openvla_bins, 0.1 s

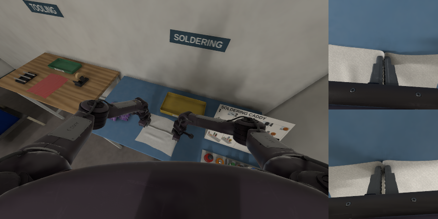R 97 213 845, 0 53 85, -40 78 -49, 5. L -145 125 902, 0 54 84, 39 -77 50, 2. Base. Head 0 57. Camera 844, 0 -54 -84

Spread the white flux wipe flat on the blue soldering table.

126 120 121 130 124 126 2 125 122 120 128 128 126 8 128 128 128 128 128
